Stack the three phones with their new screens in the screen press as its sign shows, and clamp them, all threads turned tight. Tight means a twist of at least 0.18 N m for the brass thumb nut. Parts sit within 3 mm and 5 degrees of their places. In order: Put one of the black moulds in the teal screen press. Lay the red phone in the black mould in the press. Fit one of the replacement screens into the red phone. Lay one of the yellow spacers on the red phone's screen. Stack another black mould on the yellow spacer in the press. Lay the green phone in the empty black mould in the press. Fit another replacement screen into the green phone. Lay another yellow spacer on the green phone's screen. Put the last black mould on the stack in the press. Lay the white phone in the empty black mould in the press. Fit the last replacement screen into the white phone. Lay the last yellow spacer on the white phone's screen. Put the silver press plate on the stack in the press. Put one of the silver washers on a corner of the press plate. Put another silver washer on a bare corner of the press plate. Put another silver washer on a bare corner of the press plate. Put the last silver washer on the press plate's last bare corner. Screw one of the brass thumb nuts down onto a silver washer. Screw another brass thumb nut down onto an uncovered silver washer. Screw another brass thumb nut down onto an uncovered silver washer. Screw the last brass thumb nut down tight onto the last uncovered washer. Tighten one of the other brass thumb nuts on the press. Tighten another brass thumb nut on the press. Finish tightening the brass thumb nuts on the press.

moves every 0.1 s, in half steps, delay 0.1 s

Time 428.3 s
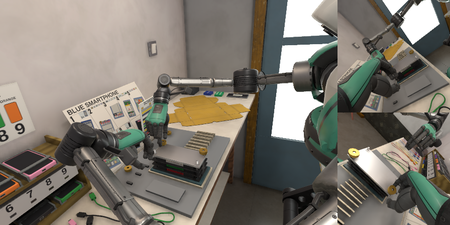C523 R486597417499600499469498405022t515523624i514577626m506543574r490540566l479539559e573557447 L476584365517594531453535419017t515469625i523437625m506437625r490459566l479461559e512574281

R478502521i502481496
R476502507i502481496
R486500485i503482496
R509498473
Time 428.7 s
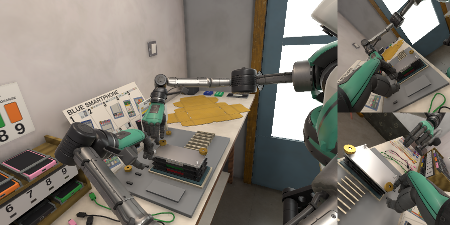C523 R482597419499600499468499405016t515523624i515566625m506543574r490540566l479539559e570556443 L476584365517594531453535419017t515469625i523437625m506437625r490459566l479461559e512574281

R530496477i501496499
R531498486i500499500
Ri500498499
Ri501498499
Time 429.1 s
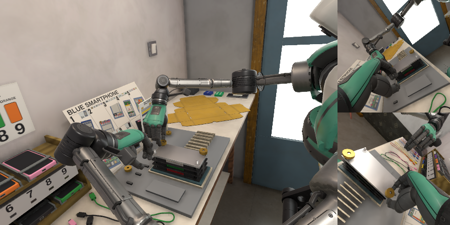C523 R485597414499600499468499405015t515523624i515564624m506543574r490540566l479539559e572558446 L475584365517594531453535419017t515469625i523437625m506437625r490459566l479461559e512574281

Ri501499500
R502496503500500500500t500498500i500501500
R503476512501500502500i500502500
R503458528501500506500i500502500e510476517
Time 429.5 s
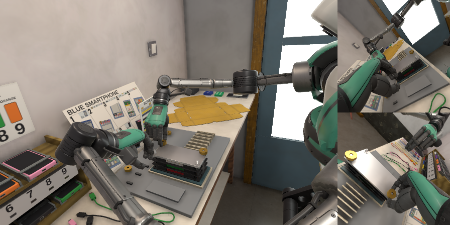C523 R486597414499600499468499405017t515523624i516566625m506543574r490540566l479539559e573558446 L476584365517594531453535419017t515469625i523437625m506437625r490459566l479461559e512574281

R507464561504500514500i500501500
R511484591507500519500i499503501
R516500610509500523500i499504501
R513502614508500525500
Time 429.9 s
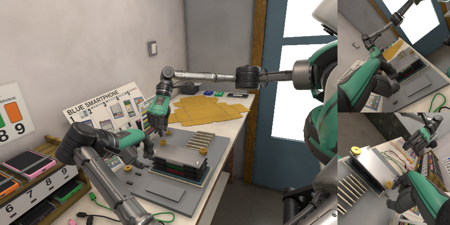C523 R487591426490599502468499405020t515522624i515569625m506543574r490540566l479539559e578555452 L476584365517594531453535419017t515469625i523437625m506437625r490459566l479461559e512573281

R512504612508500525500
R514506611507500524500e543504532
R515514608509500523500e540504527
R514528604508502521500e536512520
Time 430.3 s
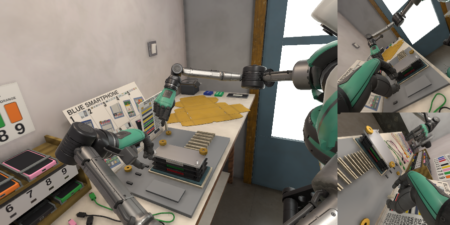C523 R489591449473596508468499405021t515522624i515572626m506543574r490540566l479539559e587557460 L476584365517594531453535419017t515469625i523437625m506437625r490459566l479461559e512573281

R510556581506500517500e527526509
R507580557505500511500e516534500
R503582528504500507500e507532496
R500562512
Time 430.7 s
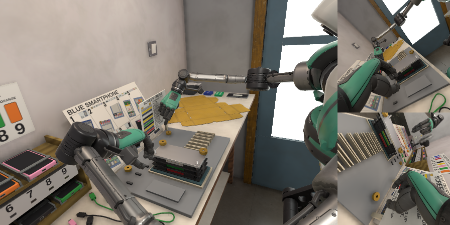C523 R490602466461591512468499405021t515522624i515572626m506543574r490540566l479539559e593561462 L476584365517594531453535419017t515469625i523437625m506437625r490459566l479461559e512574281

R500534500
R502512499
hold
R500500500
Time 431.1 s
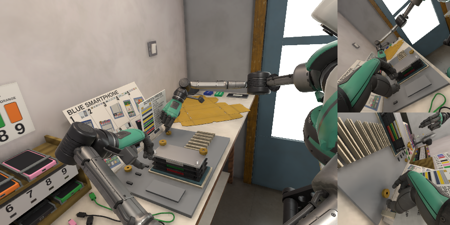C523 R490610468460591513467499405021t515522624i515572626m506543574r490540566l479539559e593565461 L476584365517594531453535419017t515469625i523437625m506437625r490459566l479461559e512573281

R499502498
R499514498
R500528500
R500530500
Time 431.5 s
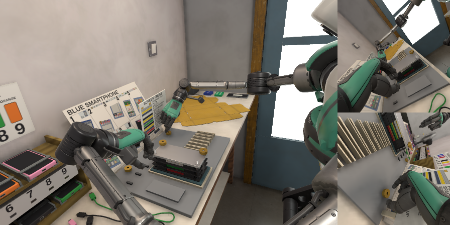C523 R490611468460591513467499406021t515522624i515572626m506543574r490540566l479539559e593565461 L476584365517594531453535419017t515469625i523437625m506437625r490459566l479461559e512574281

R500522500
R500510500
hold
R500500500
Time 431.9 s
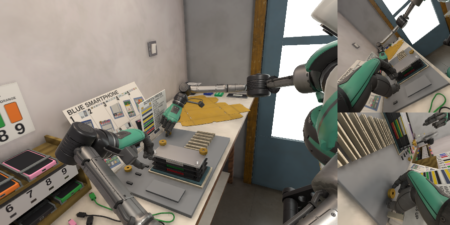C523 R490616468460591513467499406021t515522624i515572626m506543574r490540566l479539559e592567460 L476584365517594531453535419017t515469625i523437625m506437625r490459566l479461559e512574281

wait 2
Rt500502501i500496500
Rt500504501i500493500
Rt500505500
Rt500506500i500492500
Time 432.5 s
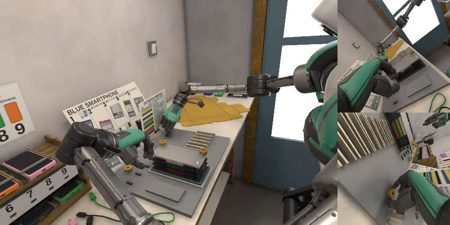C523 R490616468460591513467499405017t515524625i515569626m506543574r490540566l479539559e592567460 L476584365517594531453535419017t515469625i523437625m506437625r490459566l479461559e512574281

Rt500506500i501492500
Rt500501500i500496499
Rt500504499i501492498
Rt501509497i502489496m500500497r500500497l500501498
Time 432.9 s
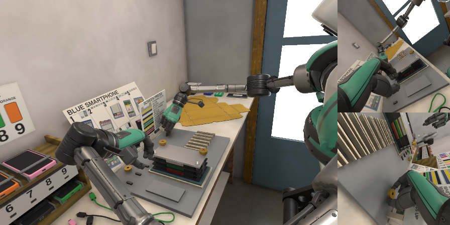C523 R490616468460591513467499405014t515526625i515566626m506543574r490540566l479539559e592567460 L476584365517594531453535419017t515469625i523437625m506437625r490459566l479461559e512574281

R500498500i502490497l501500497
R500488500t501508498i501492498m500500497r500500497
R500470500t501506499i501495499m500500497r500500497l500500498
R500442500m500500497r500500497l500500498
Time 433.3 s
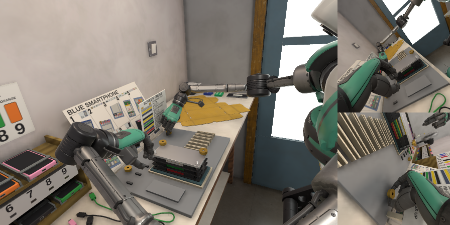C523 R490615468460591513467499405013t515526624i515565626m506544571r490540563l479539557e592567460 L476584365517594531453535419017t515469625i523437625m506437625r490459566l479461559e512574281

R502418499t500506499m500500497l500501498
R500402493m500500497r500501498
R497398483499500498500i500493498l500501499e500458512
R492418456t500508498i500492498l500501499e500468507
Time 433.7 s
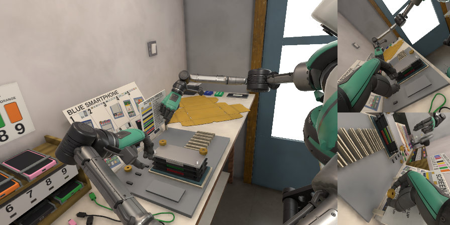C523 R490598467460591513467499405013t515526624i516565626m506544567r490541560l479540554e593562462 L476584365517594531453535419017t515469625i523437625m506437625r490459566l479461559e512574281

R488446423t501509498i501491498m500501498r500501498l500501498e499484503
R483476400t501510498i502490498m500501498e496500498
R484492393t501511497i502489497m500501498r500501498l500501498e491506494
R483500391t501512497i502488496m500500498r500501498e487508489
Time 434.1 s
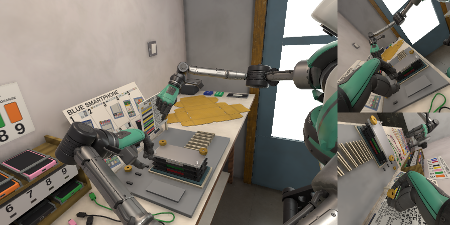C523 R487589451461591513467500406013t515526624i515565626m506545565r490542558l479541553e593557463 L476584365517594531453535419017t515469625i523437625m506437625r490459566l479461559e512574281

R481500392e483504487
R483502391t501509498i501492498m500500499l500500499e476504484
R483500391t500505499i500495499l501500500e471504480
R483498391m500500502r499500501l500499501e469502477
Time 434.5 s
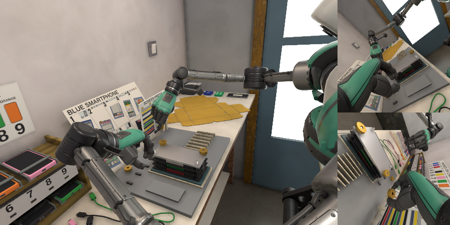C523 R484589429461591513467500406013t515526624i516565626m506545563r490543557l478542551e589559461 L476584365517594531453535419017t515469625i523437625m506437625r490459566l479461559e512574281

R484498393r500499502l501499502e464500473
R484500397m500500503e465500470
R486506408e468500470
R491516440
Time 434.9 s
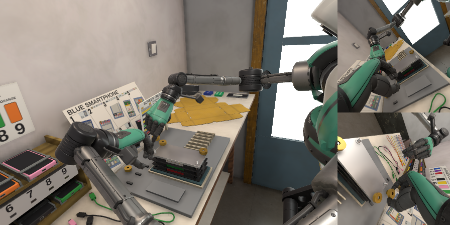C523 R480590407461591513467500406014t515526624i515565626m506544565r490542558l479541553e581559455 L476584365517594531453535419017t515469625i523437625m506437625r490459566l479461559e512574281

R495524473
R499520494498500501500t501506499i501493499r500500501l500500501
Ri501494499
hold
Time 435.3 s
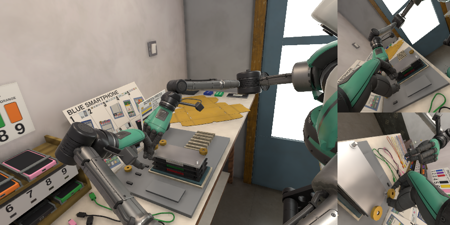C523 R479594402461591513467499405014t515526624i515565626m506544566r490542559l479541553e579560452 L476584365517594531453535419017t515469625i523437625m506437625r490459566l479461559e512574281

Rt500506499
hold
R503500501
R503504501
R500504500
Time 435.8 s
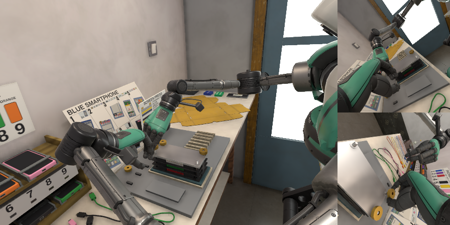C523 R479594402461591512467499405014t516526624i515565626m506545566r490542560l479541554e579560452 L476584365517594531453535419017t515469625i523437625m506437625r490459566l479461559e512574281

R497504499
hold
R497502499
R501500497
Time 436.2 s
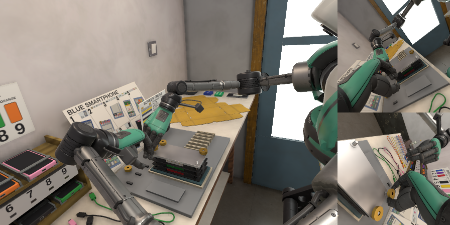C523 R479594402461591512467499405014t516526624i515565626m506545566r490542560l479541554e579561452 L476584365517594531453535419017t515469625i523437625m506437625r490459566l479461559e512574281

hold
R504498500
R504500502
R502500503
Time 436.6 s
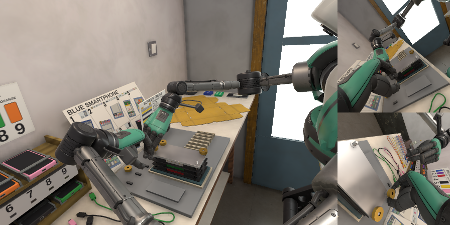C523 R479595401461591513467499405014t516526624i515565626m506545566r490542560l479541554e579561452 L476584365517594531453535419017t515469625i523437625m506437625r490459566l479461559e512574281

R499500503
hold
R499500498
hold
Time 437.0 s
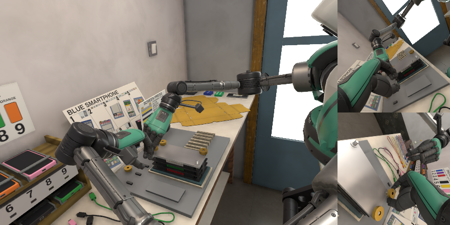C523 R479595402461591512467499405013t516527624i515566626m506545566r490542560l479541554e579561452 L476584365517594531453535419017t515469625i523437625m506437625r490459566l479461559e512574281

R502500499
hold
hold
R500500500
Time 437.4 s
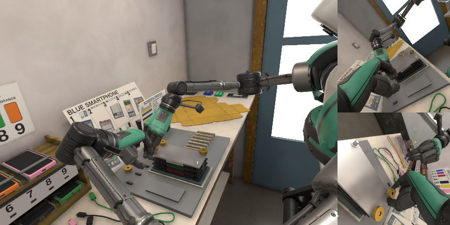C523 R479595402461591512467499405013t516527624i515566626m506545566r490542560l479541554e579561452 L476584365517594531453535419017t515469625i523437625m506437625r490459566l479461559e512574281

hold
hold
R502502499
R502504499
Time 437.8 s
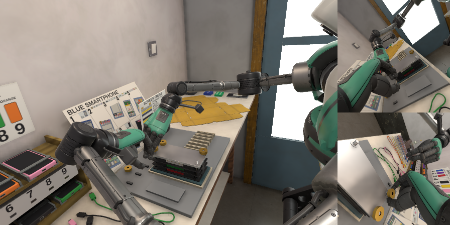C523 R479595402461591512467499405013t516527624i515566626m506545566r490542560l479541554e579561452 L476584365517594531453535419017t515469625i523437625m506437625r490459566l479461559e512574281

R501508502
R501506502
R501504502
Ri501492498
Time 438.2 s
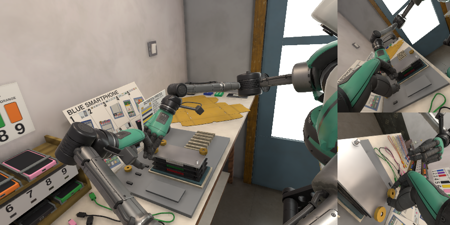C523 R479597402461591512467499405013t515527624i515566626m506545566r490542560l479541554e579562452 L476584365517594531453535419017t515469625i523437625m506437625r490459566l479461559e512574281

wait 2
Rt500502499i500496499
Rt501500500i500500501
Rt500499500i500501500
Rt500498500i500501500
Rt500497500i500502499
Rt500497500i500502499
Ri500504499
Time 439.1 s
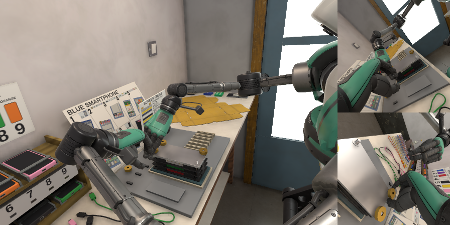C523 R479597402461591513467499405017t515524624i515569626m506545566r490542560l479541554e579562452 L476584365517594531453535419017t515469625i523437625m506437625r490459566l479461559e512574281

Ri500504500m500500502r500500501l500500501
R499500498498500497500i500501500m500499504r500500502l500500502
R499500498498500492500m500499505r499500503
R497498499495500484500i500498500m500499505r499500503
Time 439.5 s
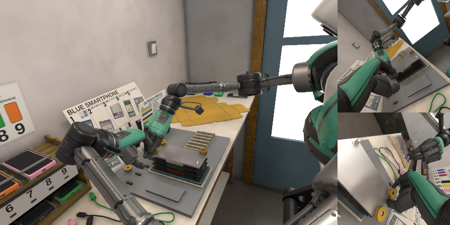C523 R479597402462592512467499406020t515523624i515572626m506544569r490542561l478541555e579562452 L476584365517594531453535419017t515469625i523437625m506437625r490459566l479461559e512574281

R497496502493500476500r500500502l500500502
R495498503489500471500m500500502r500500502
R494498501488500470500m500500502
R494498501490500469500r500500502l500500501
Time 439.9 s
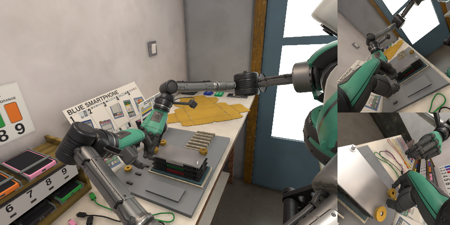C523 R479597402478597506467499406019t515523624i515571626m507543573r490542564l478540557e574560447 L476584365517594531453535419017t515469625i523437625m506437625r490459566l479461559e512574281

R496498500491500470500r500499501
R498498501493500476500r500499501
R498498501493500485500r500499501l501499501
R506500506498500492500
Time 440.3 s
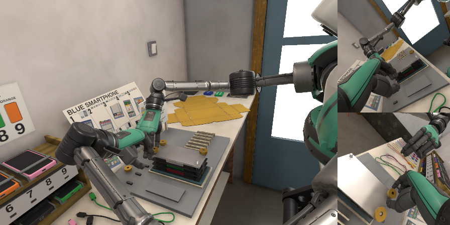C523 R479597402497600500467499406019t515523624i515571626m507543574r490541565l478540558e567557438 L476584365517594531453535419017t515469625i523437625m506437625r490459566l479461559e512574281

R519500512
R514500519l500499501
R496500521i500498499
R479500522
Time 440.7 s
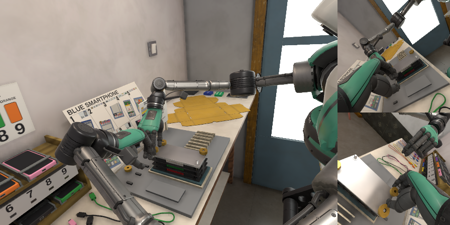C523 R481596404499600499468498405021t516524624i515576626m507543574r490540566l479539559e568557439 L476584365517594531453535419017t515469625i523437625m506437625r490459566l479461559e512574281

R469502526i500491498
R471502513i501488498
R478500490i501488499
R491498470i501492499
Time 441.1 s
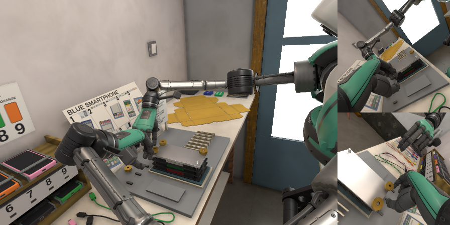C523 R475597406499600498467498406018t515523624i515570625m507543574r490540566l478539560e563554433 L476584365517594531453535419017t515469625i523437625m506437625r490459566l479461559e512574281

R503496458i500499500
R515498460i500503501e511510522
R523500469t500501500i500504501e518512533
R529500478i500503501
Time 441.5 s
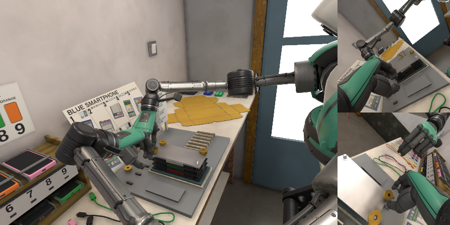C523 R476597400499600500467499406022t512519625i515568625m507543574r490540566l478539560e563554432 L476584365517594531453535419017t515469625i523437625m506437625r490459566l479461559e512574281

R533500477t504508500
R529500487t505511499
R521500508t503511499
R509500530t501508499
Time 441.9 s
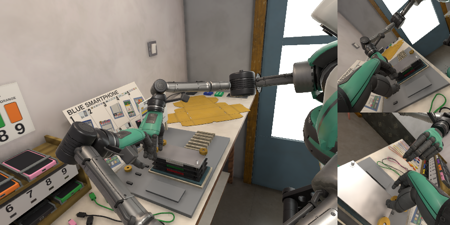C523 R482597397499600499467499405018t516523624i515570626m507543574r490540566l478539560e567557439 L476584365517594531453535419017t515469625i523437625m506437625r490459566l479461559e512574281

R497502542t499500500
R487500541t499497500
R478498530
R471500525i499497499
